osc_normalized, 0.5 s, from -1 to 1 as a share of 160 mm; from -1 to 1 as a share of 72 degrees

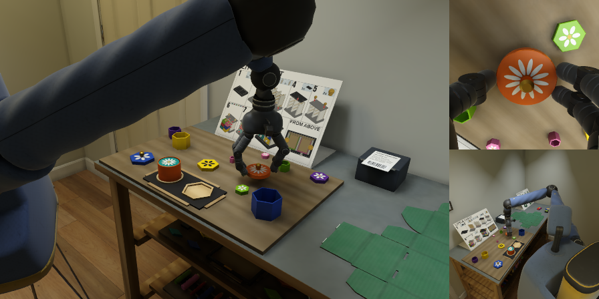R 730 -67 67, 1 1 -100, -96 29 0, 66, tips 0 -43 177, 15 45 178, -15 45 178. Base. Camera 300 -876 545, 33 84 -42, 93 -36 2

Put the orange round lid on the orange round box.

[-0.624, 0.338, 0.179, -0.002, 0.003, -0.205, 0.33, 0.000, 0.000, 0.000, 0.000, 0.000, 0.000, 0.000, 0.000, 0.000, 0.000, 0.000, 0.000]
